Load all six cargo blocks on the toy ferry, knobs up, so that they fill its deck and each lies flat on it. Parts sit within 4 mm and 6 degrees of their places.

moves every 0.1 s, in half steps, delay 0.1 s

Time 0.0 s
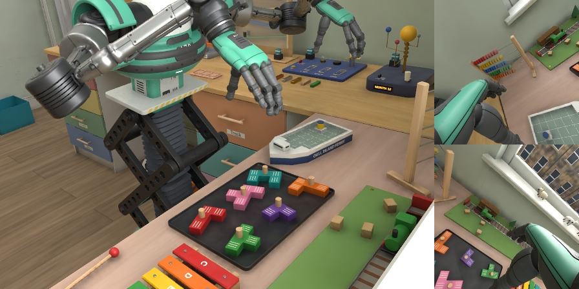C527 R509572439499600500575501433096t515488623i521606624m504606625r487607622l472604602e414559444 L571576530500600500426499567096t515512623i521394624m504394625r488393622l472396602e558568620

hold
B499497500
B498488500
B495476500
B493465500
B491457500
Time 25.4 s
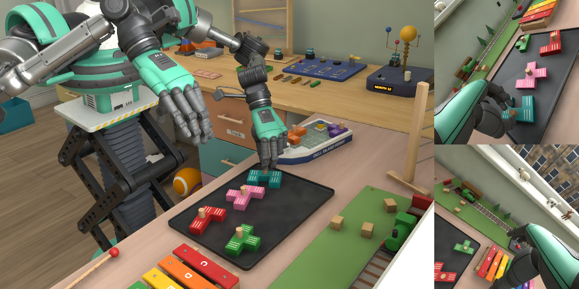C527 R476572415499600500574501433096t515488623i521606624m504606625r487607622l472604602e381559420 L517631481500600500473500596017t515470624i524437625m506438625r490460566l478461559e519587589

L500518500t500497500i500504500m500505500
Lt500497500i500504500m500505500
Lt500497500i500504500m500505500
Lt500499500i500505500m500505500
Li500501500m500501499
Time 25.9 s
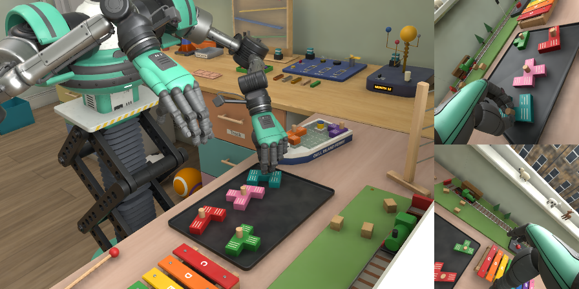C527 R476572415499600500574501433096t515488623i521606624m504606625r487607622l472604602e381559420 L517634481500600500473500596008t515467624i524442625m506444626r490460566l478461559e518588589

Lt500495498i499501499m500502498r500500499
Lt501489497i499502499m500503498r500500497l501499498
L500492500t501488496i499504498m500505497
L498482500i499505498r500500497l501499497
L498466500t501490497i499506498m499506497r500500497
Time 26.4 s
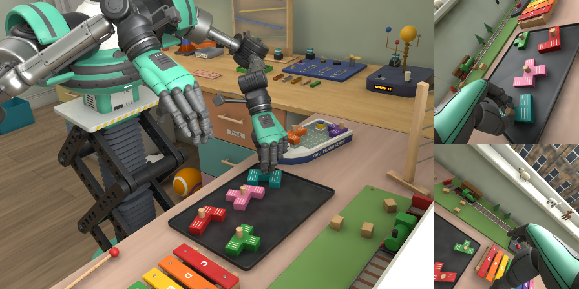C527 R476572415499600500574501433096t515488623i521606624m504606625r487607622l472604602e381559420 L517633481500600500473500596006t515465624i524443625m506445625r490460563l479460557e518588589

L500456502l500500498
L507448507500504500500r500500497l500500498
L513444513500510500500m500505498l500500498
L525444525500518500500r500500497l500499498
L539448540500524500500e515450543
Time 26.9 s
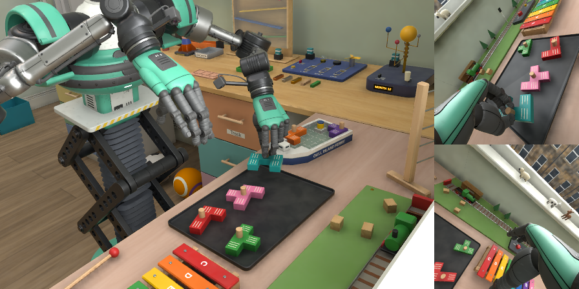C527 R476572415499600500574501433096t515488623i521606624m504606625r487607622l472604602e381559420 L518621483500600500477500597005t516464624i524443625m506446625r491460559l479460554e520584590

L555462556500528500500r499499498l500499498
L568474567500530500500
L572488572500530500500
L572494572500530500500r500499499l500499499
L572500572500530502500
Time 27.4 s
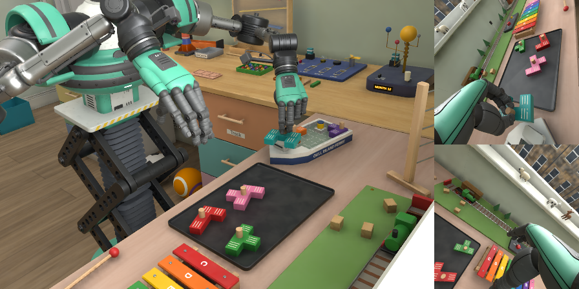C527 R476572415499600500574501433096t515488623i521606624m504606625r487607622l472604602e381559420 L534614498501600500502500600005t516464624i524443625m506446625r490459557l478459552e521572603

L572504572500530502500
L572508572500530500500t500491498m500504499r500498499
L570510571500530500500
L559512562500530500500
L547510547500528500500
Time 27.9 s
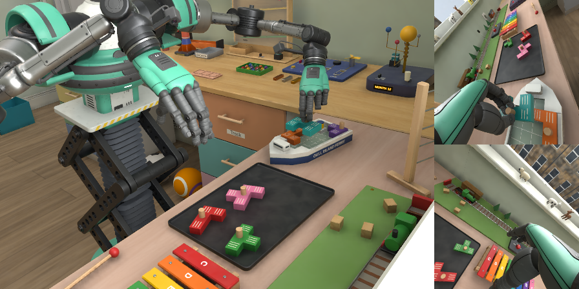C527 R476572415499600500574501433096t515488623i521606624m504606625r487607622l472604602e381559420 L552616517500600499527501596005t516465624i524443625m506446626r490457556l478458551e519566611

L532510531502522498500
L520506520502514498500
L509502509
L502500504500502500500
hold
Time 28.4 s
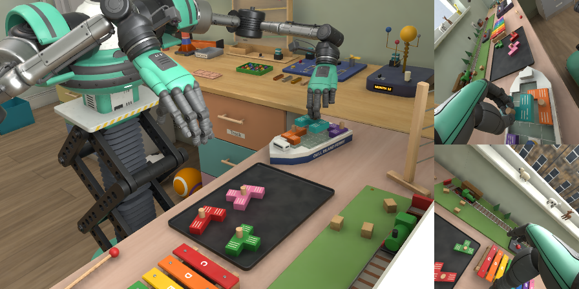C527 R476572415499600500574501433096t515488623i521606624m504606625r487607622l472604602e381559420 L558618523501600499540500591005t515465624i524443625m506446626r490457556l478458551e520568609

hold
L502504500498498500500
L504510500494498501500
L504522500494498501500
L502530500
L498528500
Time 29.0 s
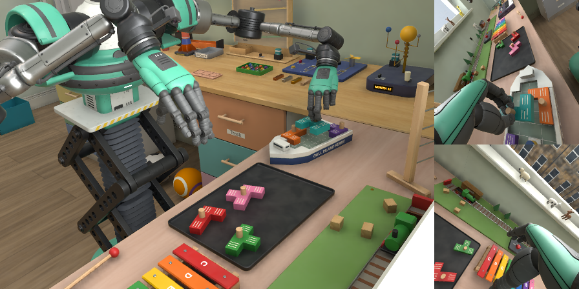C527 R476572415499600500574501433096t515488623i521606624m504606625r487607622l472604602e381559420 L559620523500600496540503592005t515464624i524443625m506446626r490457556l478458551e519568610

L500516500
L500506500
L500502500
hold
hold
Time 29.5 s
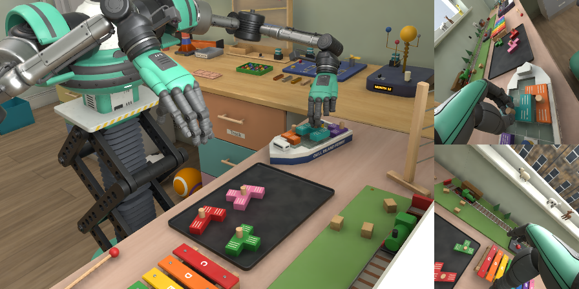C527 R476572415499600500574501433096t515488623i521606624m504606625r487607622l472604602e381559420 L559624523500600496539503592005t515464624i524443625m506446626r490457556l478458551e519570609

L498500500
L498502500
L498504500
L500506500
L500506500
L498506500
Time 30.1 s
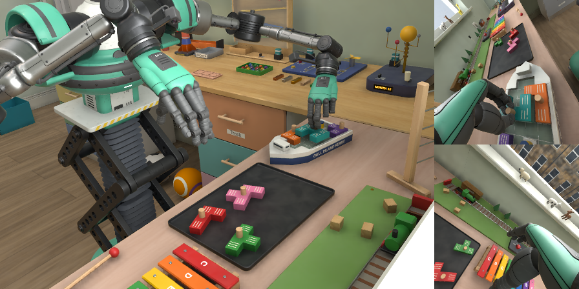C527 R476572415499600500574501433096t515488623i521606624m504606625r487607622l472604602e381559420 L559625523500600496539503592005t515464624i524443625m506446626r490457556l478458551e519570609

L498506502
L498508502
L500510500
L500510498
L500510498
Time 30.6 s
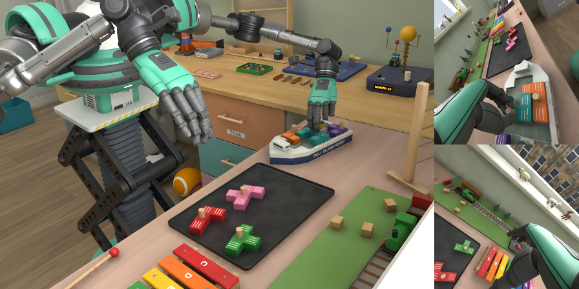C527 R476571415499600500574501433096t515488623i521606624m504606625r487607622l472604602e381559420 L558628523500600496539503592005t515464624i524443625m506446626r490457556l478458551e519571609

L498510498
L498510498
hold
hold
Lt499493497i499505498m500503498
L500498500t500498499i500502499m500501499
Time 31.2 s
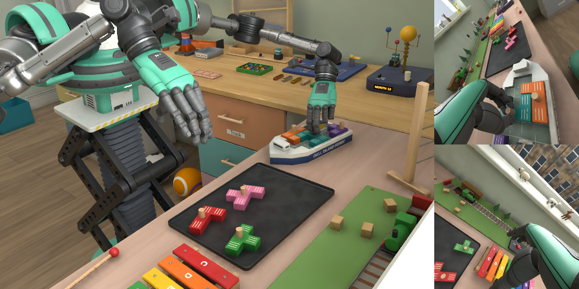C527 R476571415499600500574501433096t515488623i521606624m504606625r487607622l472604602e381559420 L558630522500600496539503592005t515464624i524443625m506446626r490457556l478458551e519572609

Lt500501500i500499500m500499500
L500496500t500501500i500498500m500499500
L500492500t500502500i500498500m500498500
L500486500t500502500i500497500m500497500
L500476502t500505500i500495500m500492500r500501501l500501501e503484506
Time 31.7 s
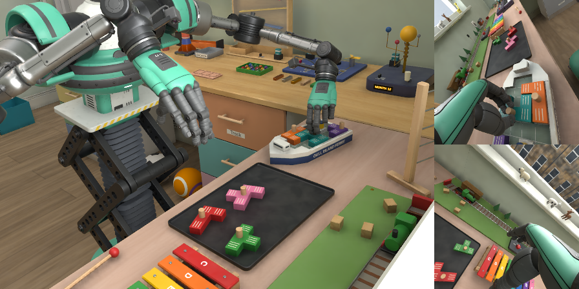C527 R476572415499600500574501433096t515488623i521606624m504606625r487607622l472604602e381559420 L558629522500600496539503592009t515467624i524441625m506444625r490457556l478458551e519572609

L500468500t500505500i499495500m500491500r500501502
L493464495t500503500r500502506l500502503
L486466485m500497500r500501504l501502506
L473472473i500499500r500503504l501501504
L459480458500502500500r500501505
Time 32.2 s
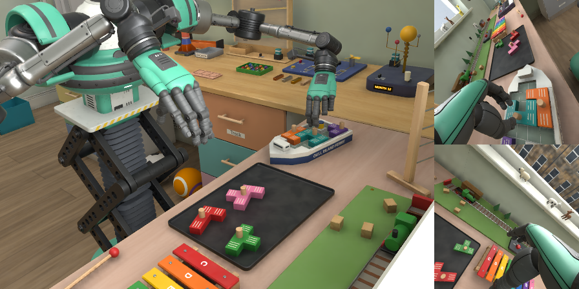C527 R476572415499600500574501433096t515488623i521606624m504606625r487607622l472604602e381559420 L557622521500600496539503592022t515471624i524435625m506435625r490459560l478460554e519569610

L443490444502504500500l500500502
L432496431
L425500424500504500500r500500502
L423500422r500500501l500500501
L423498422500502500500
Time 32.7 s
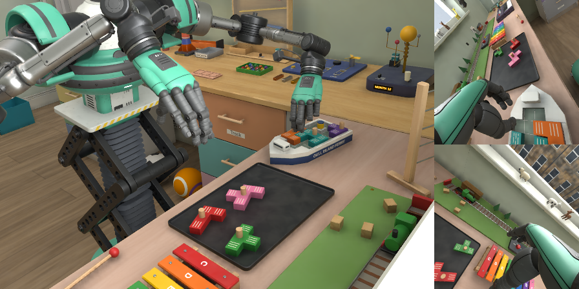C527 R476572415499600500574501433096t515488623i521606624m504606625r487607622l472604602e381559420 L543619506500600497542502591022t515471624i524435625m506435625r490460565l478460558e521572604

L423498424500502500500e510520447
L425498424500504500500l501501501
L425500424500504500500
L425500424
L425498424500502500500
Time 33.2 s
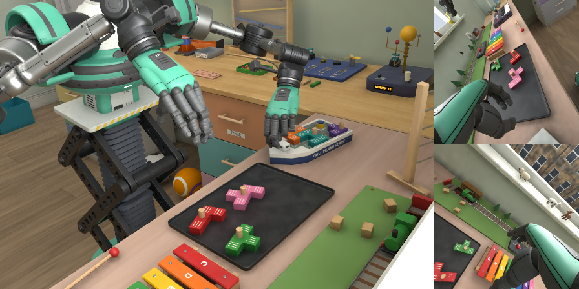C527 R476571415499600500574501433096t515488623i521606624m504606625r487607622l472604602e381559420 L523619486500600498544502590022t515471624i524435625m506435625r490460566l479461560e523579589

L423498424500504500500
L423500424
L425504424500502500500
L425506424500502500500
L425510424500504500500
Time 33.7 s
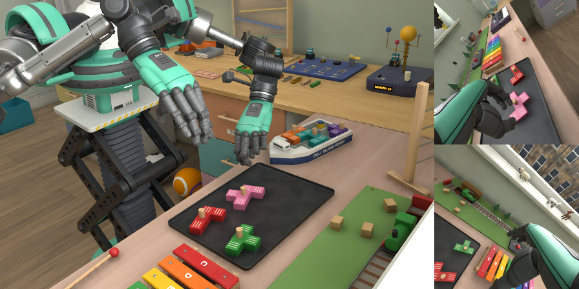C527 R476572415499600500574501433096t515488623i521606624m504606625r487607622l472604602e381559420 L504620467500600498546501589022t515471624i524435625m506435625r490460566l479461560e522584570

L423514424e475506418
L423520426500502498500
L426520428500502498500
L437522437500504500500
L450518449
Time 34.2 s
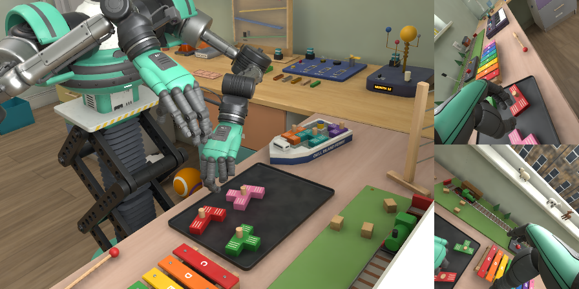C527 R476572415499600500574501433096t515488623i521606624m504606625r487607622l472604602e381558420 L485624447500600500549500587022t515471624i524435625m506435625r490460566l479461560e515586548

L468514465
L480508480500502500500
L491504493
hold
L500500500
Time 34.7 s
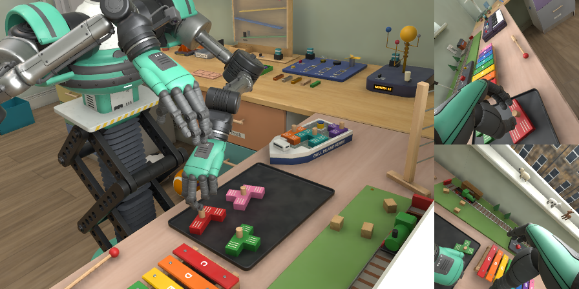C527 R476572415499600500574501433096t515488623i521606624m504606625r487607622l472604602e381558420 L477627439500600500550500586022t515471624i524435625m506435625r490460566l479461560e509587539

hold
L500500500
L500508502
L500516502498500500500t500498500i500502500m500503500
L500524500t500496500i500505500m500505500
L500526500t500496500m500505500
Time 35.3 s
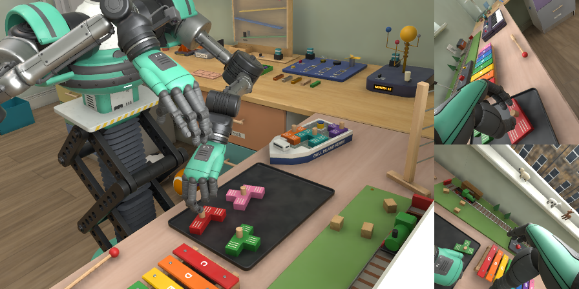C527 R476572415499600500574501433096t515488623i521606624m504606625r487607622l472604602e381558420 L477629439500600499550501586020t515471624i524436625m506436625r490460566l479461560e509588540

L500524500t500496500i500505500m500505500
L500518500t500496500i500505500m500505500
Li500505500m500505500
Lt500496500i500505500m500506500
Lt500498499i500501499m500501499
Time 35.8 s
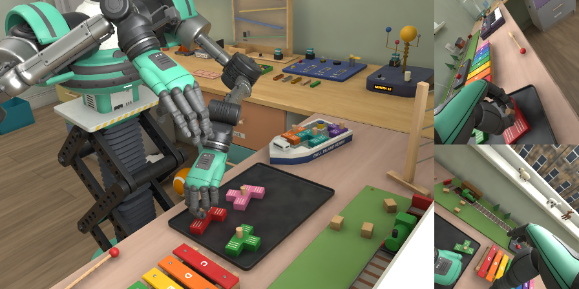C527 R476572415499600500574501433096t515488623i521606624m504606625r487607622l472604602e381558420 L477634439500600499550501586008t515466624i524443626m506443626r490460566l479461560e508589540

Lt500493498i499502499m500502498r500500498l500500499
Lt501489496i499504498m500504497r500500497l500500497
Lt501489496l501500497
L498492500t501489497i499506498m499506498r500500497
L498482500t501490497r500500497l501499497
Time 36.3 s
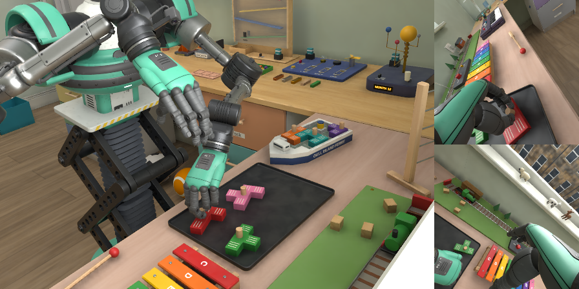C527 R476572415499600500574501433096t515488623i521606624m504606625r487607622l472604602e381558420 L477634439500600499550501586006t516464624i524443625m507444625r490460563l479461557e508589540

L500466500
L502456502r500500497
L505448508500502500500r500500497l500500498
L512444517500504500500
L526444531502506500500r500499498l500500498
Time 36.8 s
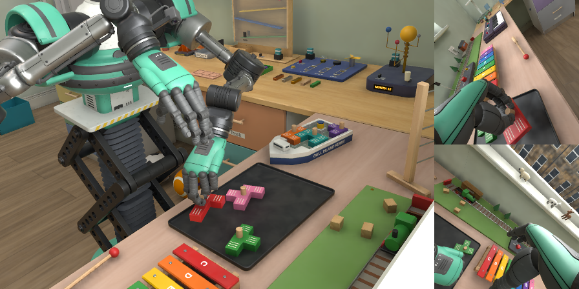C527 R476572415499600500574501433096t515488623i521606624m504606625r487607622l472604602e381558420 L478624439500600499551501586005t516464624i524443625m506444625r491460559l479460554e509587540

L538450548502510500500e536478536
L554462567500512500500
L565474579500512500500t500490497r499499499l500499499
L572488587502512502500
L572496589502514502500
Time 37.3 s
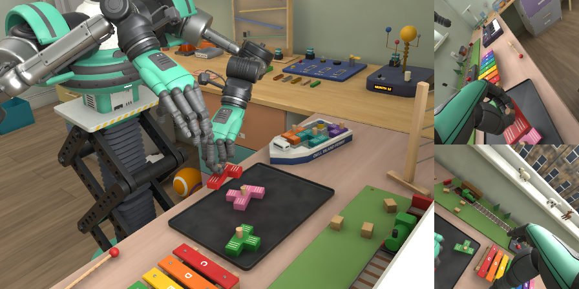C527 R476572415499600500574501433096t515488623i521606624m504606625r487607622l472604602e381559420 L490614455500600499558501581005t515464624i524443625m506444625r490459557l479460552e518583551

L572500589502514500500r500499499l500499499
L572502589500512500500
L572502589500512500500
L572502589502512500500
L572500587502512500500
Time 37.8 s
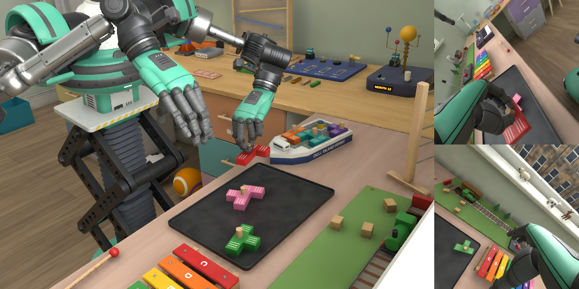C527 R476572415499600500574501433096t515488623i521606624m504606625r487607622l472604602e381559420 L508614477500600498567501574005t515464624i524443625m506444625r490458556l478458551e523582573

L572500587502512502500e506474570
L572502589502514500500
L572500589502514500500
L572500587500512500500
L572500587500512500500
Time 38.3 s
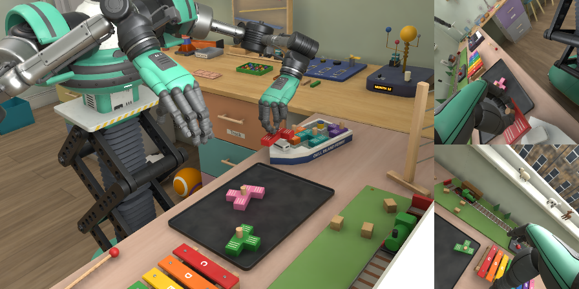C527 R476572415499600500574501433096t515488623i521606624m504606625r487607622l472604602e381558420 L526614500500600499575501566005t515464624i524443625m506444625r490458556l478458551e524576591

L572500587502512500500
L572500587502512500500
L570502587502512500500
L570506587502512500500
L570508587500512500500
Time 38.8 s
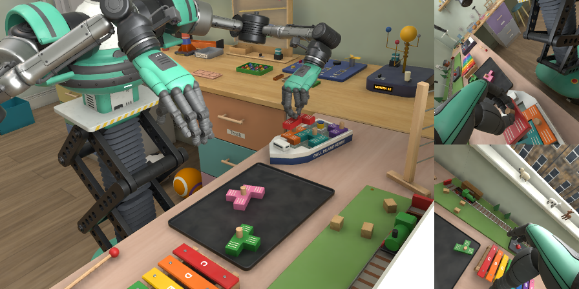C527 R476572415499600500574501433096t515488623i521606624m504606625r487607622l472604602e381558420 L544614522500600499581500558005t515464624i524443625m506444625r490458556l478458551e522571602

L570510585500512500500e500484514
L558510572502512500500e502488504
L547510557502512500500e504494496
L530508537502510500500
L519506522
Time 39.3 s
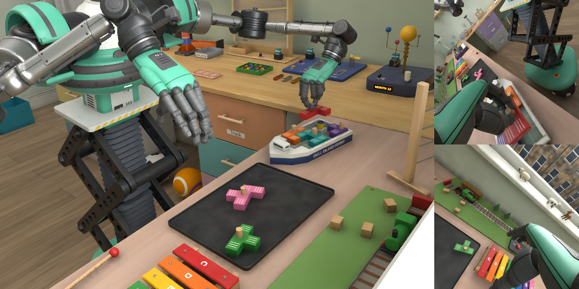C527 R476571415499600500574501433096t515488623i521606624m504606625r487607622l472604602e381558420 L559617541500600499587501549005t515464624i524443625m506444625r490458556l478458551e522568605

L509504511
L502500504
hold
hold
L500504500498506500500
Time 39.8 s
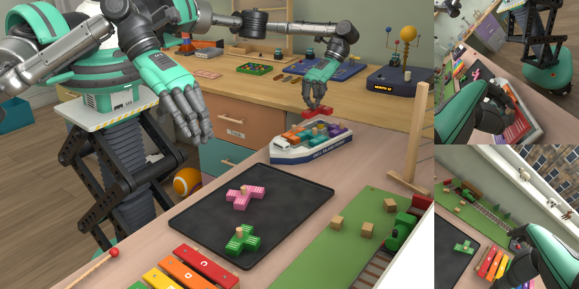C527 R476572415499600500574501433096t515488623i521606624m504606625r487607622l472604602e381558420 L561618543500600499588500548005t515464624i524443625m506444625r490458556l478458551e522568604

L500512498496510500500
L500522498496508500500
L500528498
L500524500
L500516500
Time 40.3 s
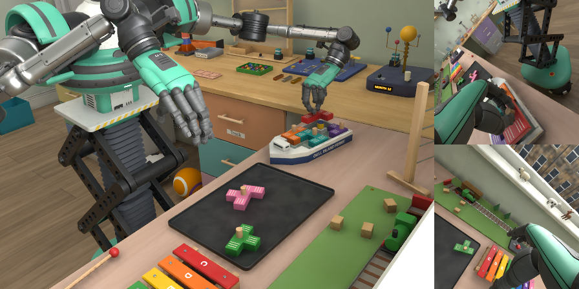C527 R476572415499600500574501433096t515488623i521606624m504606625r487607622l472604602e381558420 L561622542499600497590502544005t515464624i524443625m506444625r490458556l478458551e522569603

L500508500
hold
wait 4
L498500502
L498504502498500502500
L500506502
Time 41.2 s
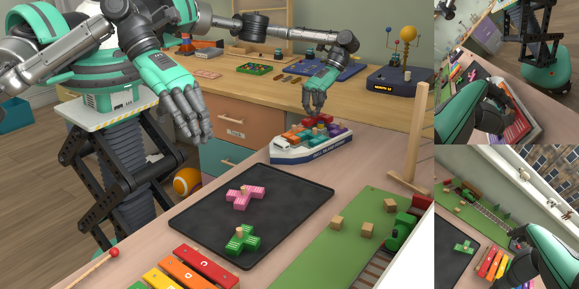C527 R476572415499600500574501433096t515488623i521606624m504606625r487607622l472604602e381558420 L561624543500600497590502544005t515464624i524443625m506444625r490458556l478458551e522570603

L500508500
L500506498
L498506498
L500506498
L500510498
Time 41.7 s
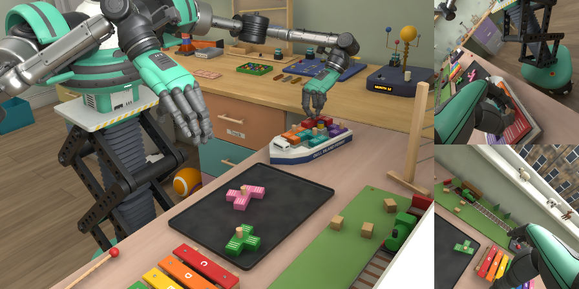C527 R476572415499600500574501433096t515488623i521606624m504606625r487607622l472604602e381558420 L561626542499600496590503544005t515464624i524443625m506444625r490458556l478458551e522571602

L500512500
L498512500
L500510500500502498500
L500510500
L500506500500500500500
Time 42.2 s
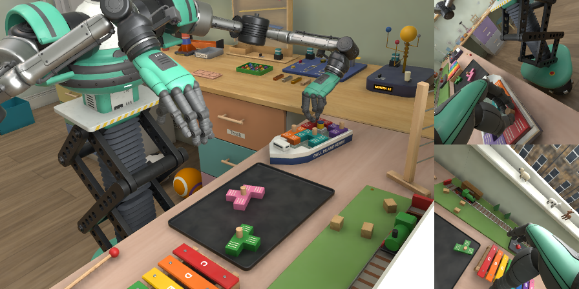C527 R476572415499600500574501433096t515488623i521606624m504606625r487607622l472604602e381558420 L561629542499600496590503543005t515464624i524443625m506444625r490458556l478458551e522572602

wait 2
Lt500493498i499504499m500504498r500499500
L500500500t500498499i500501499m500501499
L500498500t500501500i500499500m500499500r500501500
Lt500501500m500499500r500501500
L500492500t500502500i500498500m500498500
L500486502t500502500i500497500m500497500
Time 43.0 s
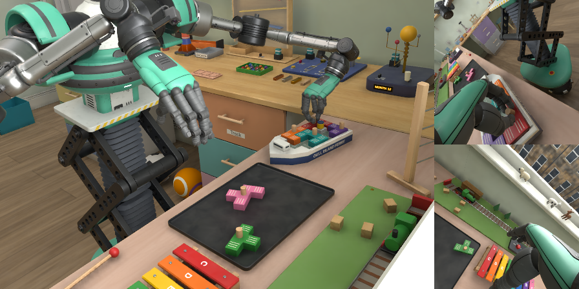C527 R476572415499600500574501433096t515488623i521606624m504606625r487607622l472604602e381558420 L561629542499600496590503543009t515466624i524442625m506443626r490458556l478458551e522572601

L500476502t500506500i500493500m500492500r500500501l500501501
L498470500t500505500r500502503
L493466493t500503500r500501506l500502505
L486466483500502500500l500501504
L476472466r500500503l501502504
